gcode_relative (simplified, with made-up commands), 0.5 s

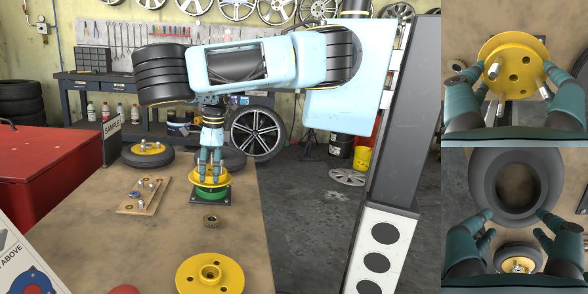R 472 -104 112, 0 0 -100, -41 91 0, 64, tips 19 -40 131, 19 40 131, -19 40 131, -19 -40 131. L 352 114 85, 1 0 -100, 41 -91 0, 82, tips 20 48 132, 19 -50 132, -19 -50 133, -19 48 133. Base. Camera -8 779 426, 42 -84 -34, -89 -46 5

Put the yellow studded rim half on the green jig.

T1 G91 G1 X0.0 Y0.0 Z0.0 A0.0 B0.0 C0.0 S64.1
T2 G91 G1 X-0.6 Y-2.6 Z-0.1 A0.0 B0.0 C0.0 S66.9
